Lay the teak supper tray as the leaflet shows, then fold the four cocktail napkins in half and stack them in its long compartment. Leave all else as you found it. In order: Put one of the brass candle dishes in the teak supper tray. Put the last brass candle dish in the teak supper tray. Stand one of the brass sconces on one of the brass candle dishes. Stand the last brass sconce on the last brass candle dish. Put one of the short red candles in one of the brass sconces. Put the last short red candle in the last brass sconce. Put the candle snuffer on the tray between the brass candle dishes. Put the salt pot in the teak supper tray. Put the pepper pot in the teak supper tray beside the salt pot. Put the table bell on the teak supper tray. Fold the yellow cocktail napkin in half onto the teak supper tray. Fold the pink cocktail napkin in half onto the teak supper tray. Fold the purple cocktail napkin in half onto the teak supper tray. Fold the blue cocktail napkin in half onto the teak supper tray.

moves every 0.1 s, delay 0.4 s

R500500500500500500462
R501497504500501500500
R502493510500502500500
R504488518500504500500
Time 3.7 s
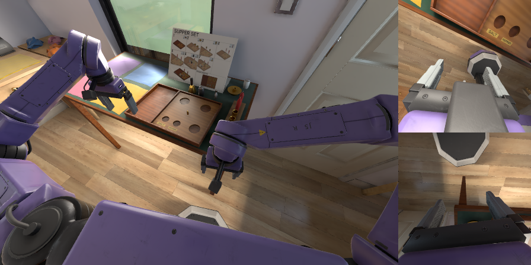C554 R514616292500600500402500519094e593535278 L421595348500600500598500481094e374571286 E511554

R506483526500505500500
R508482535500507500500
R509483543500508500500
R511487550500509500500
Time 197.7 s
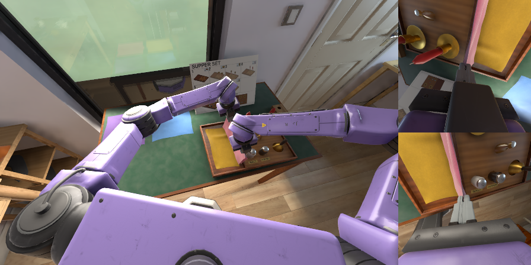C558 R547642316527596505594473520002e603552283 L538641359527596506406528480002e448591319 E510558

R486510497501500498500 L486510497500500498500
R486511497501500498500 L486510497500500498500
R486511497501500498500 L486511497500500498500
R486511497500500498500 L486512497500500498500
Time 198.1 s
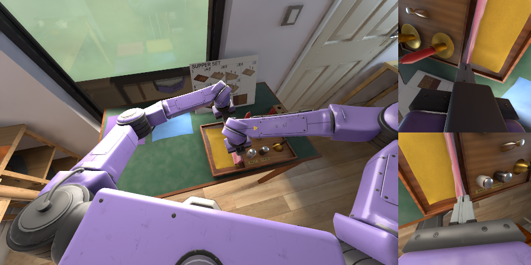C558 R543645315529596506594471520002e598554287 L533644359529595507407530480002e442594319 E510558

R486511497500500498500 L486512497501500497500
R486512497500500498500 L487512497
R487512497501500498500 L487512497501500497500
R487512497501500498500 L488511497
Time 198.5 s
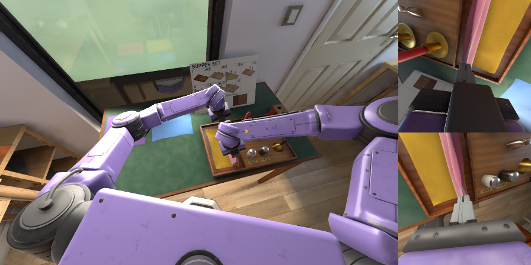C558 R539648314531595506593468520002e593556291 L529647358531595506407532480002e437597318 E510558

R488512497501500498500 L487512497500500498500
R488512497501500497500 L487512497500500498500
R488512497 L487513498500500498500
R487512497 L488513497500500497500
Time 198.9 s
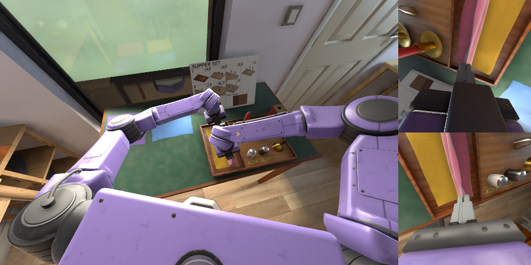C558 R534652313533594507592466519002e588558294 L525651357534594507408535481002e431600317 E510558

R488513497500500498500 L488513498
R488513497500500498500 L489514497501500498500
R489514497501500498500 L489514498501500498500
R489514497501500498500 L489514497
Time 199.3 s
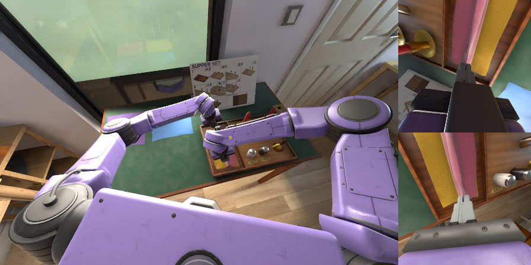C558 R531655312536593507591464519002e583560297 L521655356536593508409537481002e426602315 E510558

R489514497 L489514498500500498500
R489514497500500498500 L489513498500500498500
R490513498 L490513498
R490511498500500498500 L490512498501500498500
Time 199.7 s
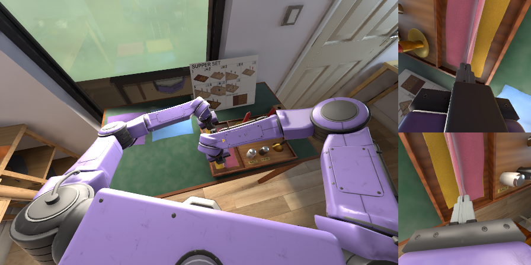C558 R527659311538592508590462519002e577563299 L518659355538592508410539481002e422605313 E510558

R491510498 L491510498
R492508498501500498500 L492509498501500498500
R493506498 L493506499
R495504499 L495504499
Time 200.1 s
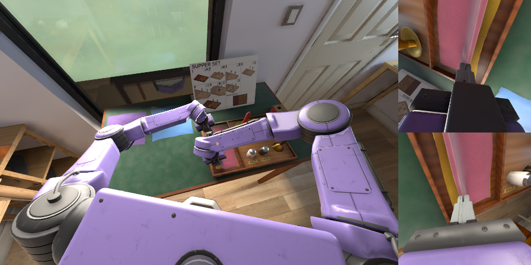C558 R524664311539592508590460519002e572567300 L515663355540591508411541481002e419607311 E510558

hold
hold
hold
hold
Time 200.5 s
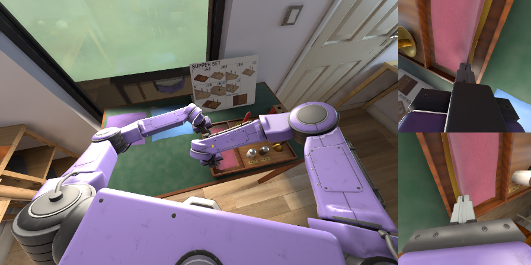C558 R521666310541591508589458519002e569569301 L512666354542590509411543481002e416608309 E510558

R500500499500500500513 L500500500500500500513
hold
hold
R500500500
hold
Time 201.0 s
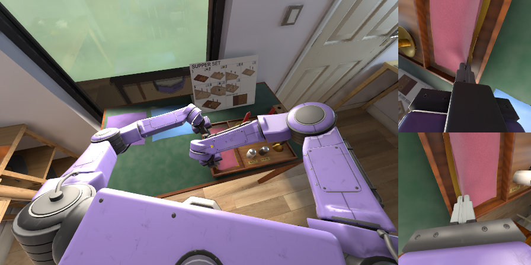C558 R521667310541591508589458519002e568570301 L512666354542590509412543481002e415609309 E510558

hold
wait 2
R498497500 L498497499
R496495499 L496495499
R493491498 L493491498
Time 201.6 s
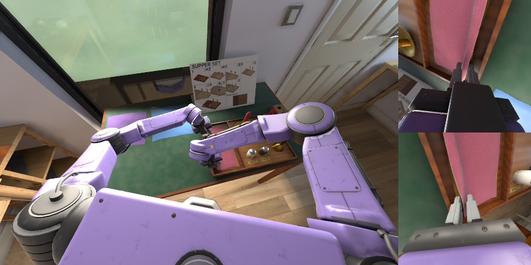C558 R521667310541591508589458519015e568570301 L512666354542590509412543481015e415609309 E510558

R491488498 L491489498
R489486497 L489486497
R487484497500499501500 L486484497499500501500
R485482497 L484481497
R482479498499499502500 L481480497499500502500
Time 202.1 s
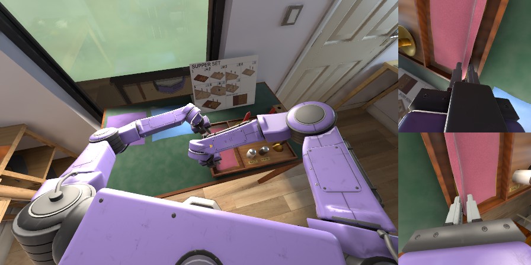C558 R520665310541591508589458518015e567569301 L510665354542590509412543481015e414608309 E510558

R482480500498497504500 L478480499499498504500
R482481503497495507500 L475481500498495507500
R483482506497493509500 L473483502497493509500
R483482508497492510500 L471483503496492510500
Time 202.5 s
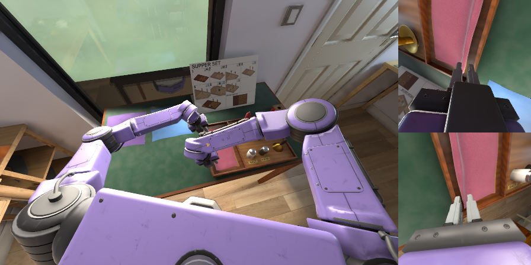C558 R516660309540591509589459519015e565567301 L506660353541591509411542481015e410606308 E510558

R483483509497492510500 L470483504496492510500
R483483509496492510500 L469483504496491510500
R483484509497492510500 L470483504496492510500
R484484508497492509500 L471484504496492510500
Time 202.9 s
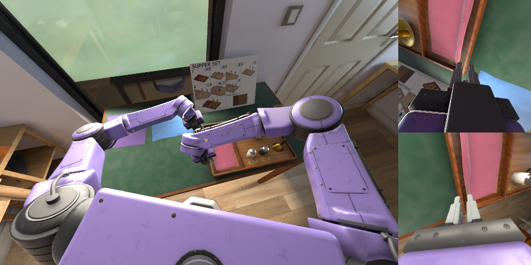C558 R510654310534594508590465525015e566564301 L499654353535593509410536476015e406601309 E510558

R485485507497492509500 L474485504497492509500
R487486507497493508500 L477486503497493508500
R488488506497494507500 L479488503498494507500e495491500
R489490505498495506500 L481490502497495507500
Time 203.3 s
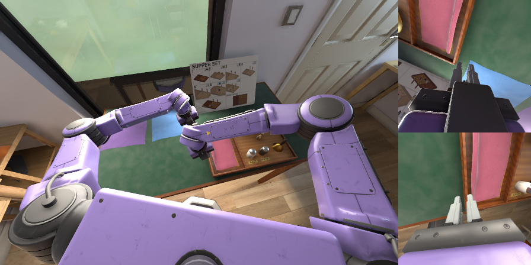C558 R505649312523597507591476534015e569563301 L489649354524597508409525467015e403595309 E510558

R490491504498495505500 L484491502498495506500
R492492503498496505500 L486492501498496505500
L490495501
R497497502
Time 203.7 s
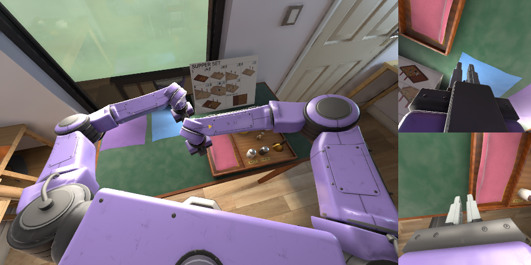C558 R501645315515599506590484541015e571563300 L482645355516599506410517459015e401591310 E510558

L498498500500499501500
hold
R500500500
L500500500
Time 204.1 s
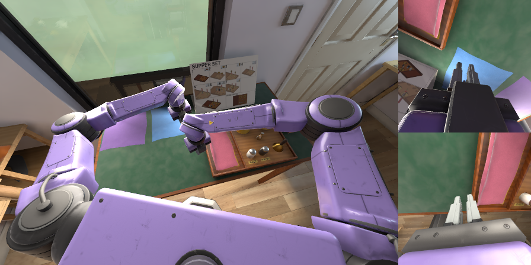C558 R498643316510599504589489545015e572563300 L478642356511599505411512456015e400589310 E510558

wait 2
R503501499500501500494 L504502500500501500494
R507503498500502500500 L508503500500502500500
R510505498500503500497 L513504499500503500497
R513506498500503500500 L516504500500503500500
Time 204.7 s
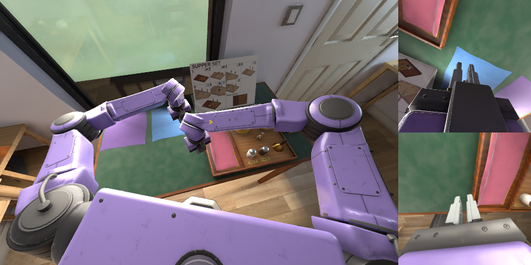C558 R498642316509599504589490545015e572563300 L478642356510599505411511455015e400589310 E510558

R514506497500503500497 L518505499500503500500
R515506497500504500500 L518506500500503500500
R516507497500505500500 L520507499500504500500
R518508496500505500500 L521507499500504500500
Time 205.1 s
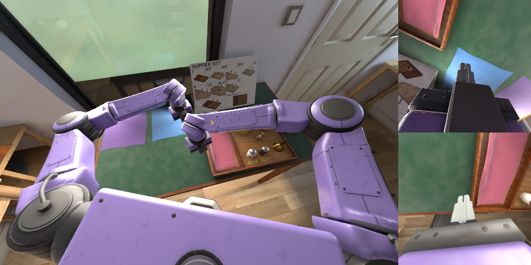C558 R500643315509599504589490544001e574563300 L479643356510599505411511456000e401589311 E510558

R519509497500505500500 L524507499500505500500
R520509496500505500500 L525507500500505500500
R521509496500506500500 L527508499500505500500
R522510496500506500500 L528509499500506500500
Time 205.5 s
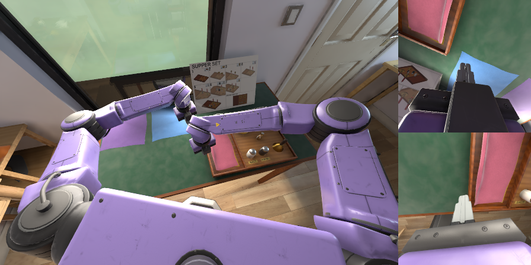C558 R504645315509600504591490540000e577564299 L485645356510599505409511459000e406590313 E510558

R523511495500507500500 L529509499500506500500
R524512495500507500500 L531509500500506500500
R524513496500507500500 L532510500500506500500
R523515496500506500500 L532511499501506500500
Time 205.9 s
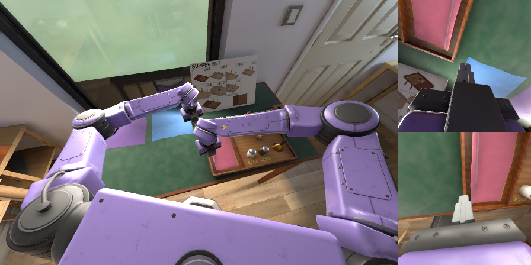C558 R510648314509600503593490535000e582565297 L492647356510599504407511464000e412591315 E510558

R521517497500505500500 L530513499501506500500
R519519498500504500500 L528516499501505500500
R517520498500504501500 L525518500500504500500e526511500
R514520498 L522519500500504501500
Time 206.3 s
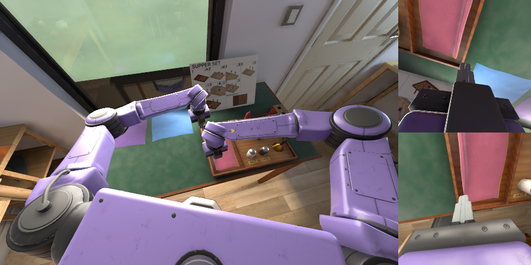C558 R517651312509600503595490528000e589567295 L501650355510599503405510470000e420592318 E510558

R510520498500503501500 L520520500500504501500
R506520498 L518519499
R501519498 L512520499500502500500
R497517499 L504520498
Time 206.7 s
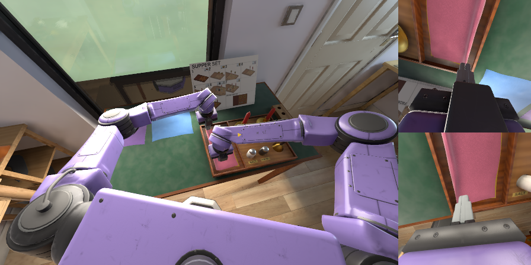C558 R523657312509600502597491523000e593569293 L510654355510599503404510476000e429594319 E510558

R492514498 L497519499
R489511497 L492517498
R487507497 L489512498
R487504497 L487508497
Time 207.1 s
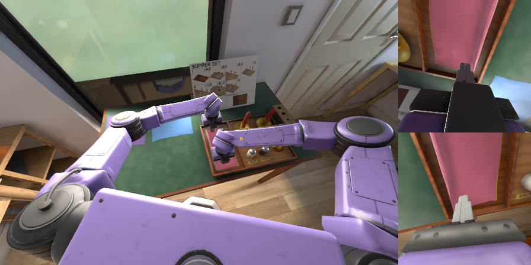C558 R525663311508600502597491521000e595573292 L516660355509600502403509479000e435597318 E510558

R488502497 L486504497
R489501498 L486503497
R490501498 L488502497
R491501498 L489501498
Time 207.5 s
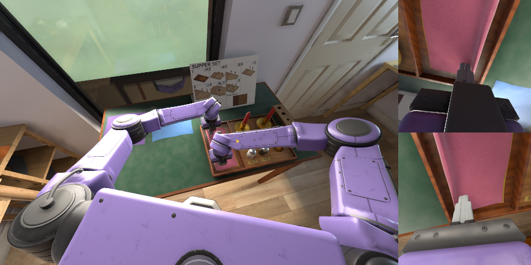C558 R523667310508600502597491521000e592575294 L515666355509600502403509479000e435600317 E510558

R492501498 L491501498
R493500498 L492501498
hold
hold
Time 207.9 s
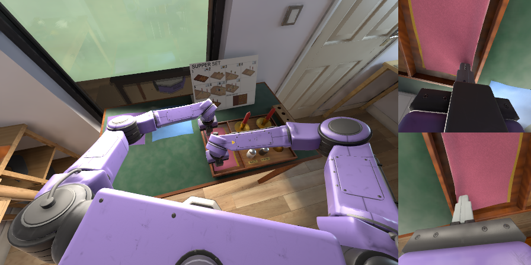C558 R519668310509600502597491521000e589576295 L510667354509600502403510479000e430600317 E510558

R499500500
hold
hold
R500497500 L500495500
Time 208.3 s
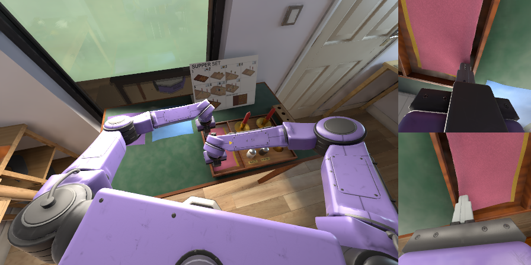C558 R517668309509600502597491521000e587577296 L508668353509600502403510479000e428600316 E510558

R500493500 L500491500
R500488500 L500485500
R500484500 L499481500
R499480500 L496477501
R498478501499499500500 L492475501500499501500
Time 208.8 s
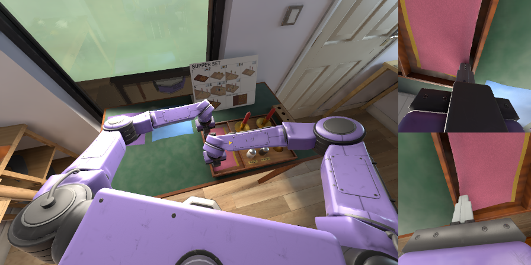C558 R517668309508600502597491521000e587577296 L508667353509600502403510479000e428600316 E510558

R493477502499497501500 L484475501499496502500
R487476504499495502500 L475477502499494502500
R480476506499492502500 L467478503499491503500
R476476508499491503500 L462478503499491503500
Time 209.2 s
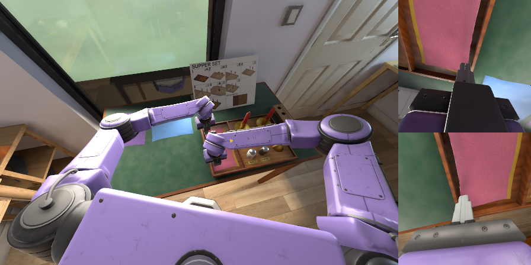C558 R517663309508600502597492521000e588574296 L507661353509600502403510479000e426598317 E510558

R473476509499490503500 L460478503499490503500e471489495
R474477509499490503500 L460479503498490503500e472490494
R475479508499490503500 L463481503498491503500
R478480508499491503500 L466482503498491503500
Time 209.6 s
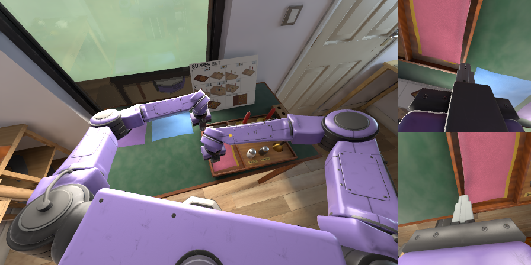C558 R513655310507600501596493526000e587571296 L500654354507600502404507473000e421594317 E510558

R480483507499492503500 L470484502499493503500
R483485506499493503500 L474486502499493503500
R485487505499494502500 L478488501499495502500
R487489504500495502500 L482490501499495502500
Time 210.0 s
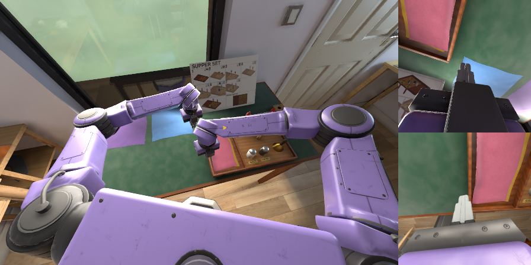C558 R505648313503600501593497536000e582568298 L488648355504600501407504463000e412590316 E510558

L488494501
R495496502500498501500
hold
hold
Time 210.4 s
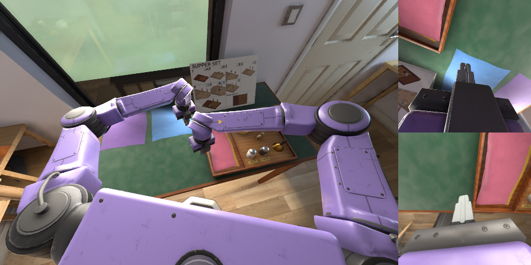C558 R500644315501600500590499543000e579566299 L480643356502600501410502457000e407587314 E510558

hold
hold
B500500502
B500500508
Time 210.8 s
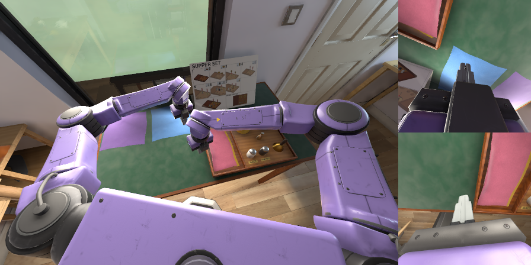C558 R498642316500600500589500545000e577565299 L478642356501600500411501455000e405586314 E510558

B500500517
B500500528
L498499499 B500500538
B500500547
B500500554
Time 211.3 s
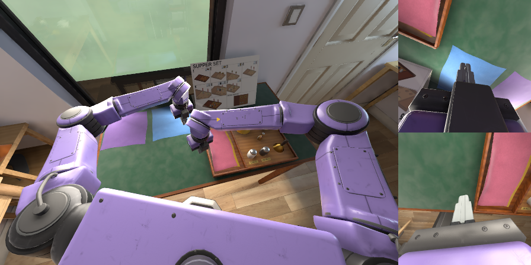C558 R498642316500600500589501546000e578565299 L477642356500600500411500455000e405586314 E510558

R499499500 L499500500 B500500561
L499500500 B500500568
B500500574
R499500499 B500500579
